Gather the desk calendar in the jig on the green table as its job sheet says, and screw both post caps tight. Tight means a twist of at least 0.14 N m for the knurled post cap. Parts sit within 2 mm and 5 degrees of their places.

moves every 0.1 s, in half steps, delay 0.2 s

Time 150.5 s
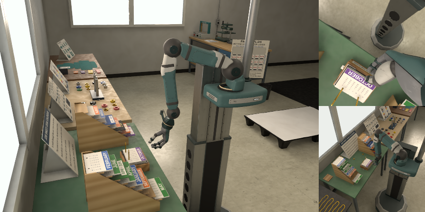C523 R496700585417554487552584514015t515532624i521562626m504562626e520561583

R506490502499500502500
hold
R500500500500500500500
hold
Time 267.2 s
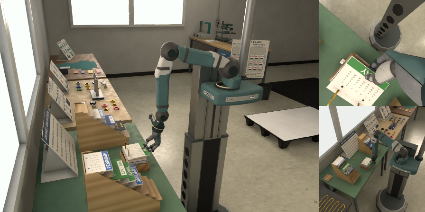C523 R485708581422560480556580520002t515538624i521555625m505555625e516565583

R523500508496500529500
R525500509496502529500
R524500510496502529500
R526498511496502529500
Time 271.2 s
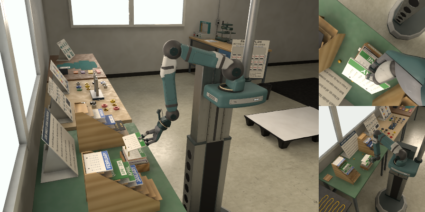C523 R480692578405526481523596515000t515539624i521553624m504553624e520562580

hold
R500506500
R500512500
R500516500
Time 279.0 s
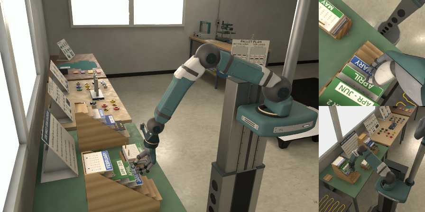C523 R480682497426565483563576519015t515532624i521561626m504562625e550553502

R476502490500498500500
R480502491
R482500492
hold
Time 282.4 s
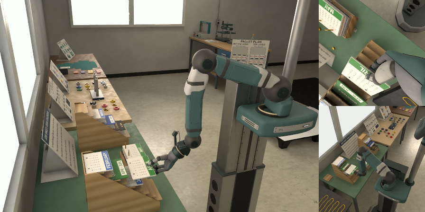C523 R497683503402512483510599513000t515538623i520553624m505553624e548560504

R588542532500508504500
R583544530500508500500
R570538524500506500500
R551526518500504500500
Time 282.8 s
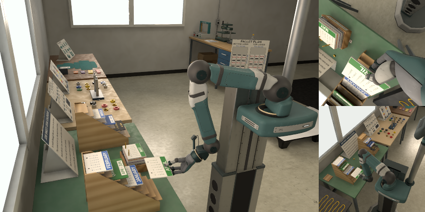C523 R515688509401505487504599511000t515538623i520553624m505553624e544573508

R526514509
R507506503500502500500t501517493m500495498
hold
hold
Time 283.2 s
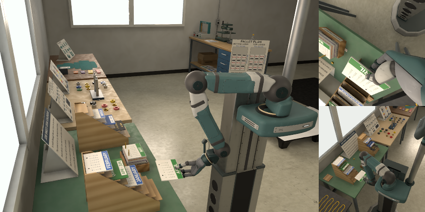C523 R529695514401505491504599511000t515538623i520553624m505553624e543583511

R500498500
B494500500
B484500500
B473500500
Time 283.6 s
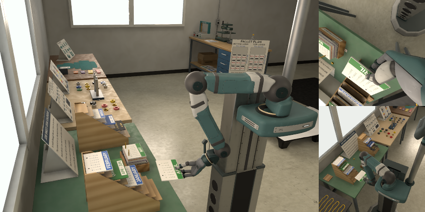C523 R529696514400505492504599511000t515538623i520553624m505553624e543584511

B463500500
B454500500
B447500500
B441500500
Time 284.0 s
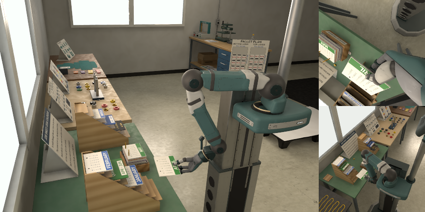C523 R526696522400505492504599511000t515538623i520553624m505553624e539584522

B436500500
B434500500
B434500500
B436500500
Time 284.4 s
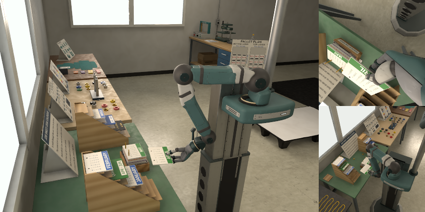C523 R516696548400505492504599511000t515538623i520553624m505553624e530584545

B440500500
B446500500
B454500500
B462500500
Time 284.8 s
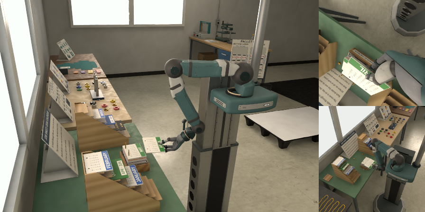C523 R507696574400505492504599511000t515538623i520553624m505553624e521584572

Rt500517494i500489496 B472500500
R501500498 B483500500
B493500500
hold
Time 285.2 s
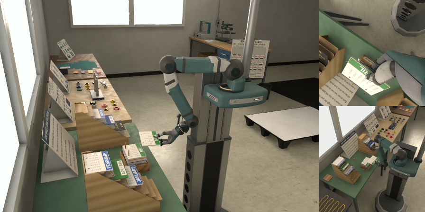C523 R501696591400505492504599511000t515538623i520553624m505553624e515584588

hold
hold
R496498498500500500500
R482490486501496494500t501519492i499492496m500496498
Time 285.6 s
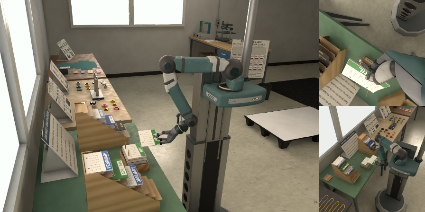C523 R501696592400505492504599511000t514538624i521551624m505553624e515584589

R464482473501492487500
R449476462501490483500
R441474456500490480500
R440478458502490481500
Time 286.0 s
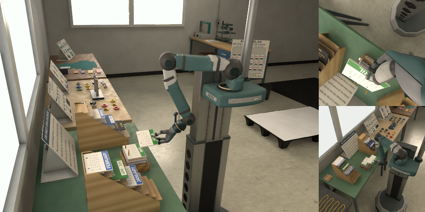C523 R498694590401508490507599511000t514538624i521552624m504553624e515577587

R445486465502492486500
R454496475500496489500
R464502486501498492500
R481502494
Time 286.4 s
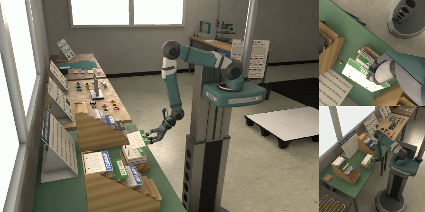C523 R485690581404521482519597513000t514539624i521552624m504553624e519563581

R495500498501500498500
hold
R501500498500500500500
hold
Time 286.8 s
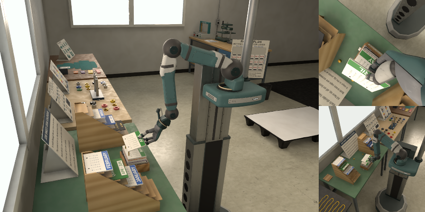C523 R479691579405526481524596514000t514539624i521552624m504554624e519561580

hold
R500506500
R501514498
R501516498
R501516498
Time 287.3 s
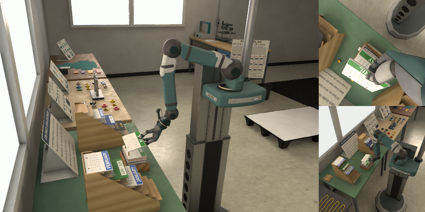C523 R479691578405526481524596514000t514539624i521552624m504554624e519561580

R500516500
R500516500
R500516500
R500516500
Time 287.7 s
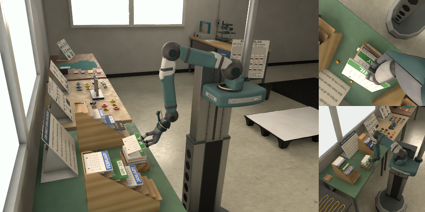C523 R479694578405526481524596514000t514539624i521552624m504554624e518565580

hold
hold
hold
R500504500501500498500t501509497i500495498m500497499
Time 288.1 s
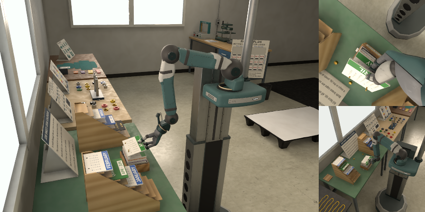C523 R479698578405526481524596514000t514539624i521552624m504553624e517568580

R500508500502500496500t501500500i500499500m500499500
R500508500502500496500t500498500i500502500m500502500
R498508499501500494500t500497500i500504500m500505500
R498506499500500489500t499497500i500504500m500505500
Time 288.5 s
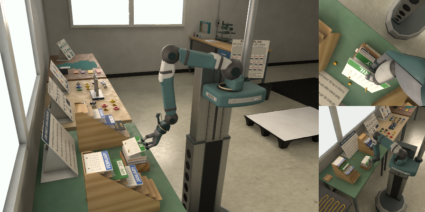C523 R479699578406528481525596514001t515537624i521553624m504554624e517569580

R498502499502500486500
R500500500503500484500
R499502502502500481500
R497502501502500481500
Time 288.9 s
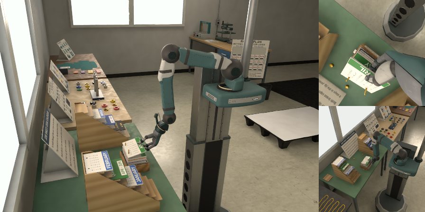C523 R479700578408535481532594515009t514534624i521557625m504558624e518567580

R498500499502500481500
R504502502503500484500
R509502504502500486500
R516502507500502489500
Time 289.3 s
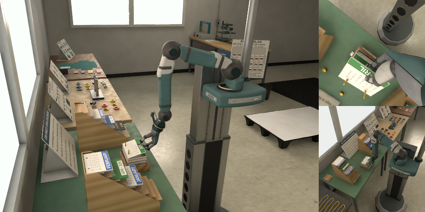C523 R479701578414547482545588516010t514534624i521558625m504559625e519563580

R526502509
R541494516501502498500
R557484521501504498500
R562476523500504500500t501499500i500502500m500502500
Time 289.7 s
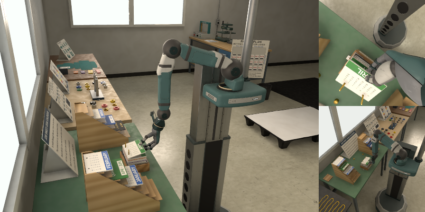C523 R483702580418554483551584517010t514534624i521558625m504559625e519562581

R558472521501504503500i500503500
R544478515500504504500
R526486509i500502501m500501501
R511494505
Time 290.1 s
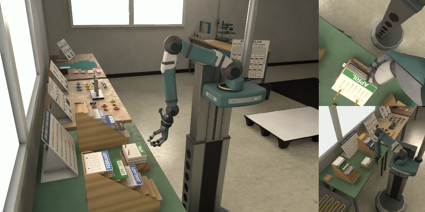C523 R494698584417554485552584516011t514533624i521559625m504560625e521557583

hold
R500500500
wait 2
B502500500
B510500500
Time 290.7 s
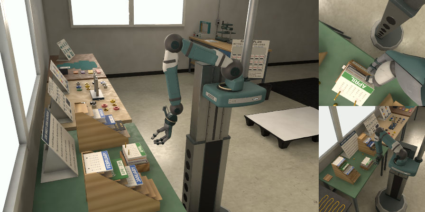C523 R499695585416553486551585515014t515533624i521561626m504561626e521555584

B522500500
B533500500
B542500500
B550500500
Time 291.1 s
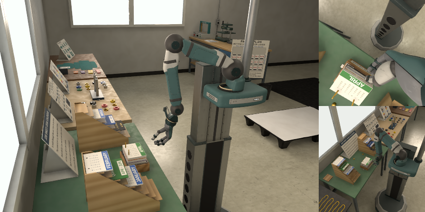C523 R500695583416553486551585515014t515533624i521561626m504561626e523555580

B558500499
B563500499
B565500500
B566500500
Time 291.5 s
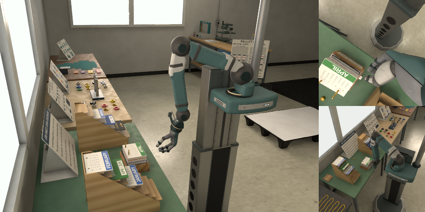C523 R507695562416553486551585515014t515533624i521561626m504561626e530555560

B565500499
B562500499
B556500500
B549500500
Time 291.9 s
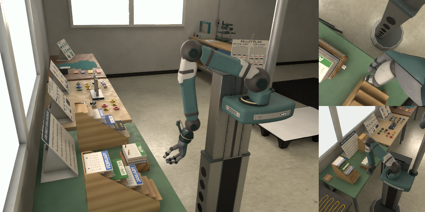C523 R517695534416553486551585515014t515533624i521561626m504561626e540555533

B540500500
B531500500
B520500500
hold
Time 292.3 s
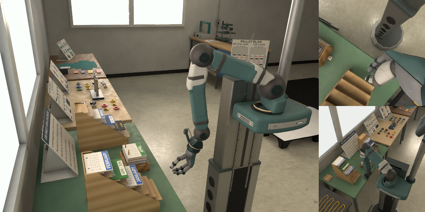C523 R525695514416553486551585515014t515533624i521561626m504561626e547555513

hold
hold
hold
hold
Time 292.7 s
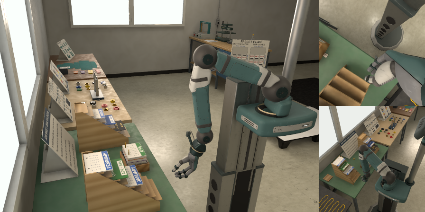C523 R526695509416553486551585515014t515533624i521561626m504561626e549555508

hold
hold
R474488495
R447474486501498498500
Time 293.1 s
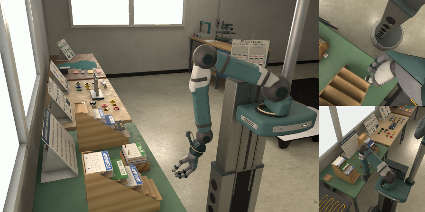C523 R526695509416553486551585515014t515533624i521561626m504561626e549555508

R426464479500496496500
R416458478500496496500
R411456479500496496500
R410456476
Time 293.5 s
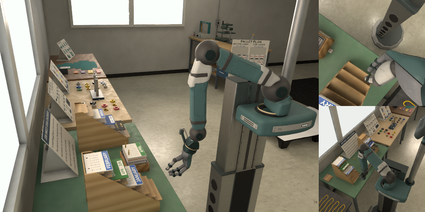C523 R516691506417554485552584516014t515533624i521561626m504561626e551550507

R410456476501496498500
R412456477502496496500
R414464478501498494500
R416474476501498492500
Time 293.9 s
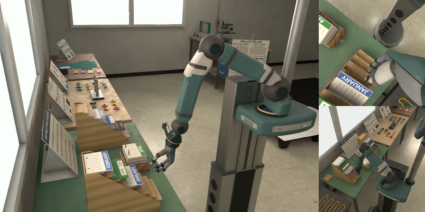C523 R499682502419556483553583517014t515533624i521561626m504561626e554545505

R425488476500498489500
R437496479501498487500
R456502485502498490500
R474502491501498494500
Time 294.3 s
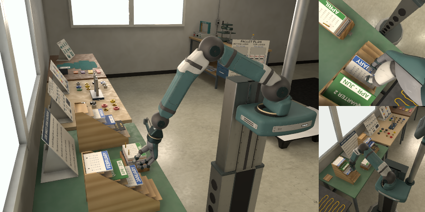C523 R479675496423561482559579519014t515533624i521561626m504561625e553548503

R486500496
R496500498
hold
hold
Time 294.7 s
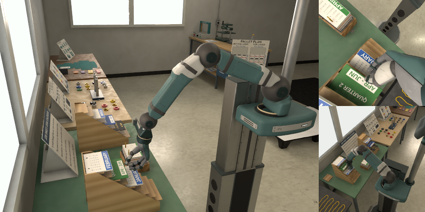C523 R472676494427566481563575520014t515533624i521561626m504561625e550553502

hold
R489504495
R480508491
R476506490499498502500
R477504492
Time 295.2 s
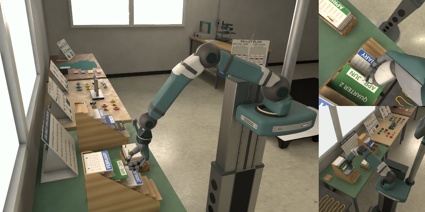C523 R471676494427566481563575520014t515533624i521561626m504561625e550554502

R479500493
R484500493
R489500495
hold
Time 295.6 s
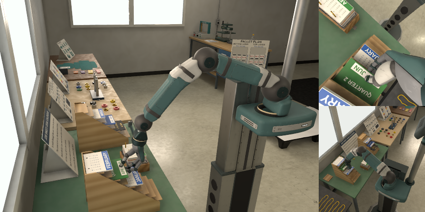C523 R467677492427565481562576520014t515533624i521561626m504561625e548558501

hold
hold
hold
Rt500504501i500494500m500495500
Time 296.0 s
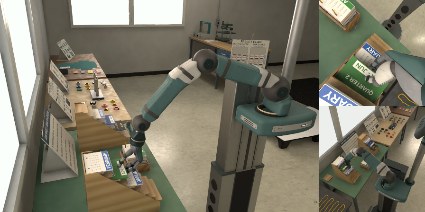C523 R465677491427565481562576520014t515533624i521561626m504561625e548559501

hold
Rt500505500i500494500m500494500
Rt500504500m500494500
Rt500501499i500499499m500494499
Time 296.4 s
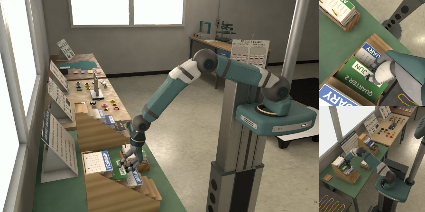C523 R465677491427565481562576520007t515535625i521557626m504557626e548559501

Rt501507498i500494498m500499499
Rt502515494i499490496m500498497
Rt502523492i499486495m500496497
R502500501t502522491i499486494m500494497
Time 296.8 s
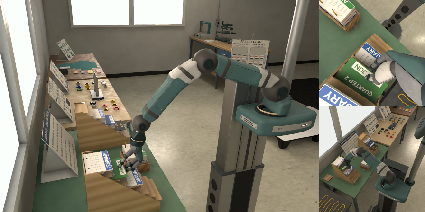C523 R465677491427565481562576520004t515536625i521555626m504554626e548558501

R508500501499500508500
R514502504498500519500
R519500506496500524500t502520492
R521500507497500527500
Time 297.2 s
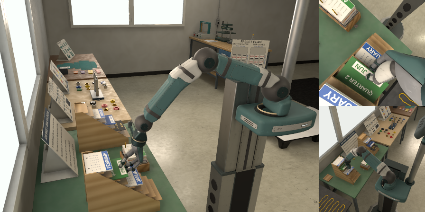C523 R465677491425563480560578520000t515538624i521554625m504554625e548557501

R523500508496500529500
R525502509496500529500
R525502509496500529500
R526502511496500529500
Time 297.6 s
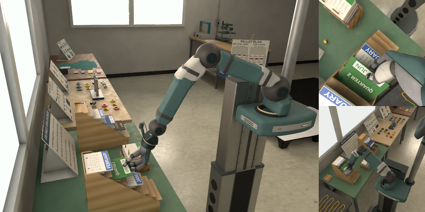C523 R470677493412543479540590517000t515540624i521553625m504553625e550553501

R536502513497502527500
R545502517496502524500
R557500520497502521500
R566502524497504516500
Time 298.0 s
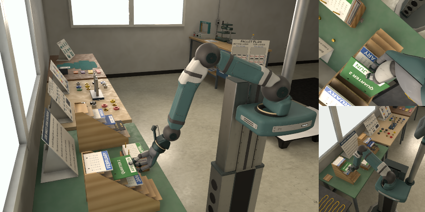C523 R475676495406526478523596515000t515540624i521553625m504553624e550553502

R579506528497504516500
R589512532499504517500
R590524533499504513500
R589536532499506508500
